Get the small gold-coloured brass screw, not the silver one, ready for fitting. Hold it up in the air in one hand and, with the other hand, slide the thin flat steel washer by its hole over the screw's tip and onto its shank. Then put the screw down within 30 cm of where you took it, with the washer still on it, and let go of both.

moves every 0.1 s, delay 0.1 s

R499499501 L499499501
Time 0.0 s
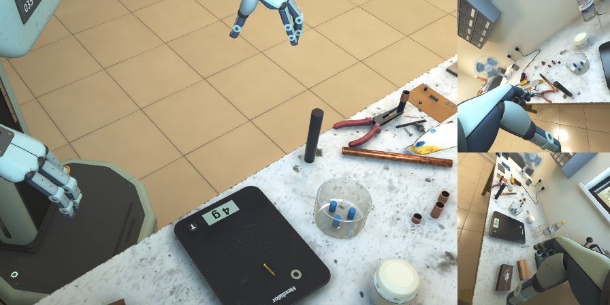C549 R444621342500600501599500487081t513490603i518589604m503590605r489590602e419544398 L516626427500600499401501514081t513510603i518411604m503411605r489410602e458567488

Rm500499500
Ri498500500m500484499r500491501
Ri496500500m500463488r500464495
Ri496500500m501452468r502446473
Ri497500500m502463463r502455456
Rm502482471r502478459
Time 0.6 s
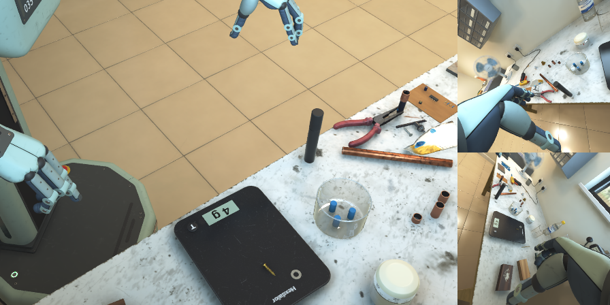C549 R444621342500600501599501487065t513490603i514589604m504546586r490545589e419544398 L516626427500600499401500514081t513510603i518411604m503411605r489410602e458567488

Rm501495487r501496477
Rm500498494
Rm500500496r500500497
Lm500501500
Li498500500m500516499r500509501
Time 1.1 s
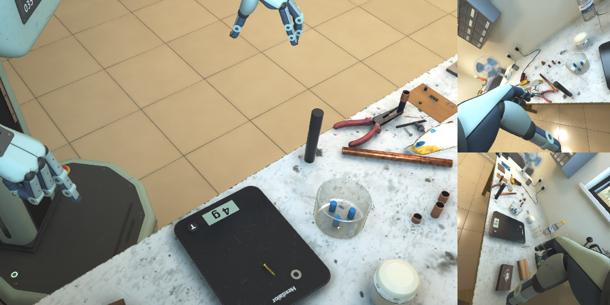C549 R444621342500600501599501487061t513489603i513589604m505536563r492534556e419544398 L516626427500600499401500514081t513510603i518411604m503411605r489410602e458567488

Li496500500m500537488r500536496
Li496500500m501548468r502554473
Li497500500m502537463r502546457
Lm502518471r502523461
Lr501505479
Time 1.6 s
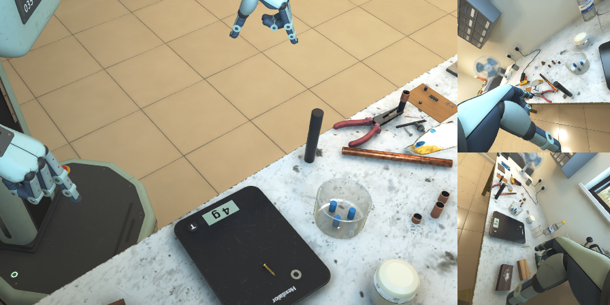C549 R444621342500600501599501487061t513489603i513589604m505537563r491534555e419544398 L516626427500600499401500514062t513510603i514411604m505461573r491466571e458567488

Lm500502494r500501493
Lm500500496r500499495
R504502502500501500500t500504501i500497501 L495499502497500500500t500497501i500503501
R512506502500504500500t500507501i500493501 L489499502493499501500t500493501i500507501
R522511503499507500500t500509499i499490498 L483498502488498503500t500491499i499510498
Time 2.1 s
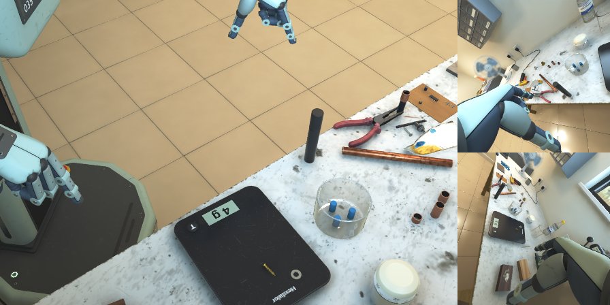C549 R445621342500600501599501485058t513491604i513587604m505537563r491534555e420544398 L515626427500600497401501514059t513509604i513413604m505463563r491466556e458567489

R530514504499508500500t500510494i500489493 L478498502484497504500t500489494i500511493
R538518504500510499500t500511489i500490489 L473498502480496505500t500489489i500510489
R544522504500513499500t500511488i500491489 L468498500477496506500t500489488i500509489
R548525504499514499500t500510491i500491493 L467498499475496506500t500490491i500509493
R551526504499514500500t501510495i501490496e537528519 L468498498474496506500t501490495i501510496
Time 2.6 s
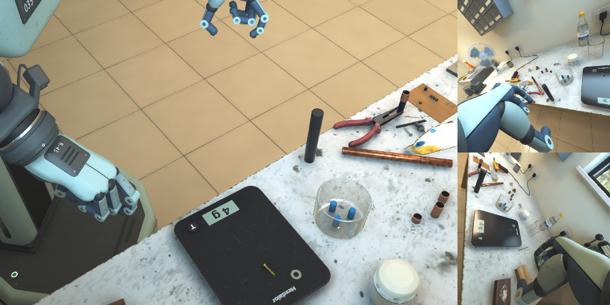C549 R464631343500600501595501467033t513508594i513570594m505537563r491534555e432550403 L502625426494593464400496508033t513492594i513430594m505463562r491466556e463565506

R552527504500514500500t501510498i501491499e536531519 L470499497473496507500t501490498i501509499
R552528505500514499500t500504499i500496499m500500499 L472499496473496507500t500496499i500504499
R552528504499514499500t500509498i501492497m500500497r500500498 L474499495473495507500t500491498i501508497m500500498r500500498
R551528504499514499500t500499500i500499500m500499500r501500500 L475500494473495507500t500501500i500501500m499500500r500501500e513526519
R551528504499513499500t500500501m500500501r500500501 L478501493473496507500t500500501i500501501m500500501e514531515
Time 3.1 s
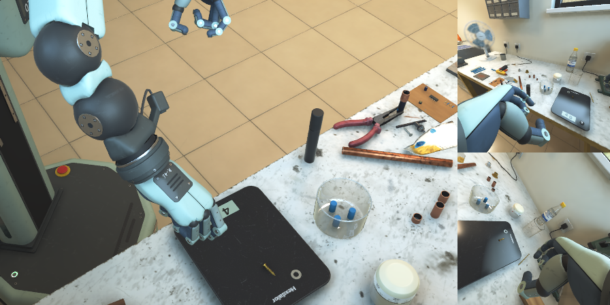C549 R488644345499600501585501447018t514518590i514560591m505537562r491534555e448564412 L489624422489568428401489504018t513482590i514440591m505463562r491466555e469573523

R551530504499512499500t500498500i500501501r500500501 L481501491473496506500t500502500i500499501m500500501r500500501e514534511
R549529504499511499500t500506499i501493498m500500499r500500499 L485501490474496506500t500494498i501507498m500500499r500499499e514537506
R546528503500510499500t500501500i500500501m500500501r500500499 L486502489475496506500t500499500i500499500m500500499r500499500
R539526502500509499500m500500501r500500501 L490501489477496506500i500498501m501500500
R532523502499506500500i499504501m500500501r500500501 L492501490480497505500m500500501
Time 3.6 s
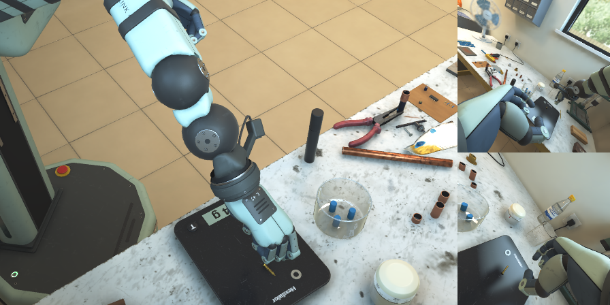C549 R517661347500600501571501429013t514521590i514556591m505536562r492534555e458580413 L479624416491522403402478504013t514479590i515444591m505463562r491466555e476590527

R524517502499504500500 L495501492484498503500
R515512501 L497500495489498502500
R508507501 L498499498493499501500
R504503501500500499500 L498499499496500501500
R501501501 L499499500
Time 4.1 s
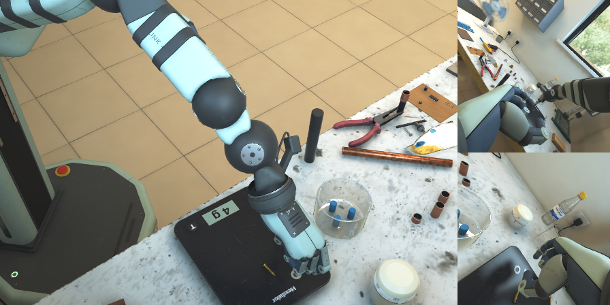C549 R527669347499600500567500426016t514519591i514559591m505536563r492534556e462590409 L478624413494501400403474505016t514480591i514441592m505463562r491466555e479606527

hold
hold
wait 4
R499498501 L498499500
R498498501 L497498501
R498498501 L498498501
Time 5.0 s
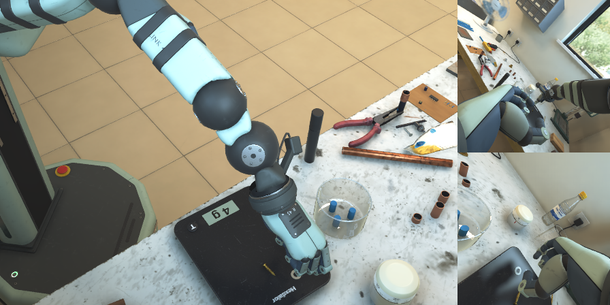C549 R527669347500600500567500426016t514519591i514559591m505536563r492534556e462590409 L478624413494500400404474506016t514480591i514441592m505463562r491466555e479606527

hold
hold
R499500501
R498506500
R497512500
R497516499
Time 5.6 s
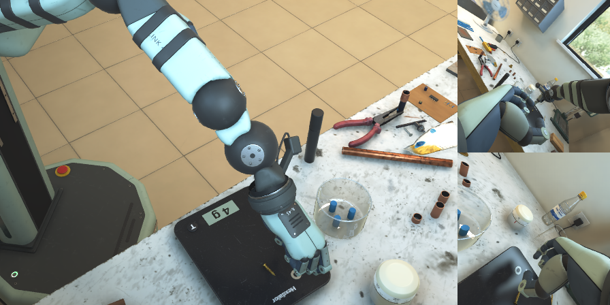C549 R526670347500600500567500426016t514519591i514559591m505536563r492534556e462591409 L478623413494500400404474506016t514480591i514441592m505463562r491466555e479606527

R497517499
R497516499
R498513500
R498509500
R499506501
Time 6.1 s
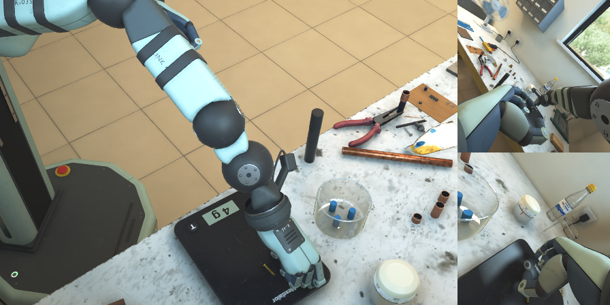C549 R526679347500600500567500426016t514519591i514559591m505536563r492534556e463596407 L478623413494500400404474506016t514480591i514441592m505463562r491466555e479606527

R499503501
R499501501
hold
hold
Rt501500500
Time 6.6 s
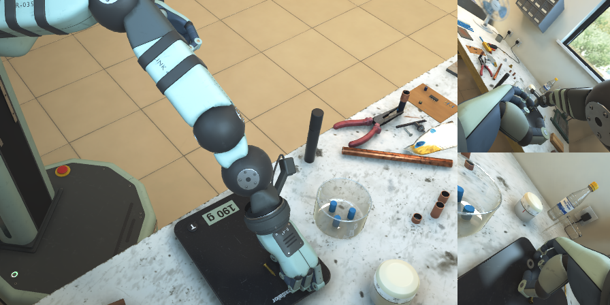C549 R526680347500600500567500426016t514519590i514559591m505536563r492534556e463597407 L478623413494500400404474506016t514480591i514441592m505463562r491466555e479606527

Ri500500501
hold
hold
Rt500503500i500497500
Rt500505500i500495500
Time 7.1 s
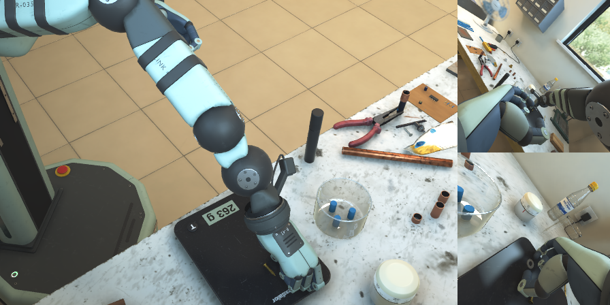C549 R526680347500600500567500426016t514519590i514559591m505536563r492534556e463597407 L478623413494500400404474506016t514480591i514441592m505463562r491466555e479606527

hold
Ri500495500
Rt500502500i500496500
Ri500496500
Rt500502500i500496500
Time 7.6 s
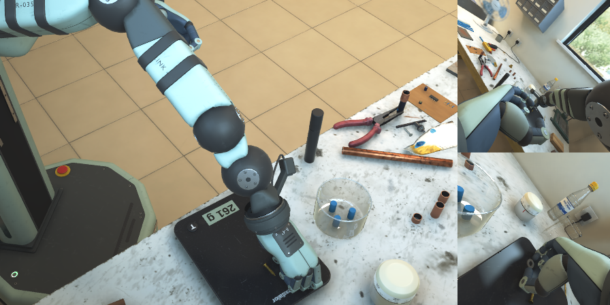C549 R525680347500600500567500426008t514524590i515553591m505536563r492534556e463597407 L478623413494500400404474506016t514480591i514441592m505463562r491466555e479606527

Rt500503500i500496500
Rt500503500i500496500
Rt500503500i500496501
Rt500500499i500499499m500500499r500500499
Rt500501499i500498499m500500498r500500498
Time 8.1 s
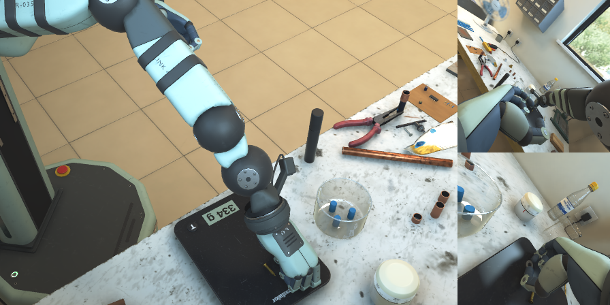C549 R526680347500600500567500426004t514526591i515549592m505536563r492534556e463597407 L478623413494500400404474506016t514480591i514441592m505463562r491466555e479606527

Rt501503498i501497498m500500497r500500497
hold
R499499501m500500497r500500498
R499497501
R499494501
